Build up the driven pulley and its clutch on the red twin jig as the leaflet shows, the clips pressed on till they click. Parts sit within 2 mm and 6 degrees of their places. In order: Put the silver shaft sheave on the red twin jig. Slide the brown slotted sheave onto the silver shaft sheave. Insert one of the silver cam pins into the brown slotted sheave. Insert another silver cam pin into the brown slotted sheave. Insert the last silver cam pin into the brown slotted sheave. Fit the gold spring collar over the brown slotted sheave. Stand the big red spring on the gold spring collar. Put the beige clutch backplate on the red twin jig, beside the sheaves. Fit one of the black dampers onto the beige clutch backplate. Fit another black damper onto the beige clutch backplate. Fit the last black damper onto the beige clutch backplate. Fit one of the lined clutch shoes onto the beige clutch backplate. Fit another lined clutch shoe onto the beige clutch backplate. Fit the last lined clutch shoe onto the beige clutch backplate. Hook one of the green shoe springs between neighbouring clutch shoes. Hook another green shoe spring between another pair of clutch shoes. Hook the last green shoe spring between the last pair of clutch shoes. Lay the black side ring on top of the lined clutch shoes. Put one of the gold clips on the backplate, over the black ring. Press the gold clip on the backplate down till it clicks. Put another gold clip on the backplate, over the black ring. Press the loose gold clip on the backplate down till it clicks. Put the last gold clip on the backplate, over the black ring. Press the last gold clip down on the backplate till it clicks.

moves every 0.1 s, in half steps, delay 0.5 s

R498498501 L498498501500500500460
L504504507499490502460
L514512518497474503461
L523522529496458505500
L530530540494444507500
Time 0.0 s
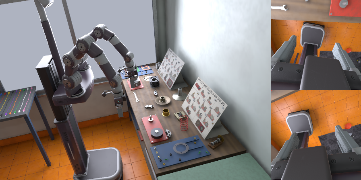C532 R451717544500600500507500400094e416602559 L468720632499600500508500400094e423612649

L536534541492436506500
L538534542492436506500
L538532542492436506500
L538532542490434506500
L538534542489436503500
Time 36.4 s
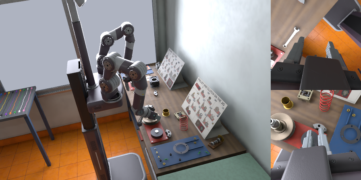C532 R512748546564562545564490424016e484641516 L462742653500600499426500432058e471615655

R477574435516514488500
R474578445515512492500
R475574456512508495500
R485564473505506497500
R493550488
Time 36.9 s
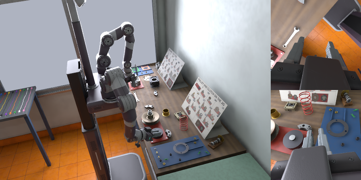C532 R510762526579539546552495415016e465671493 L461742652500600500426500432058e471615655

R499538498499502502500
R500526500
hold
hold
hold
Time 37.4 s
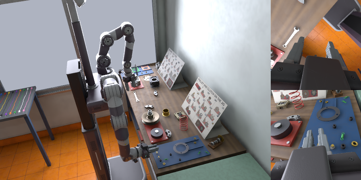C532 R504781516585530544547500411016e455694491 L461742652500600500426500432058e471615655

hold
hold
hold
R499500504
hold
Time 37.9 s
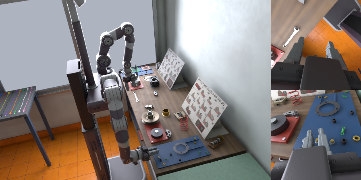C532 R505783515584530544546500411016e454698492 L461742653500600500426500432058e471615655

R499498504
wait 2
R501504502
R501510502499500502500
hold
R499502502
hold
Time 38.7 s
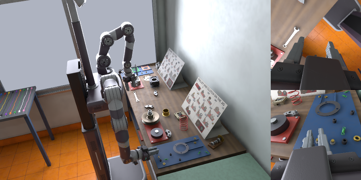C532 R505784516584530544546500411016e454697492 L461742653500600500426500432058e471615655

hold
hold
R499498502500500500497
hold
R498498501498500499497
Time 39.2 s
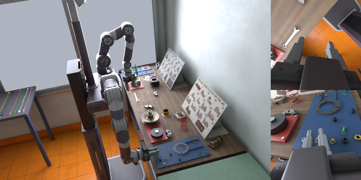C532 R505785516584531544546501411016e455699492 L461742653500600500426500432058e471615655

hold
R499498502500500500497
hold
R500496500
R500482500
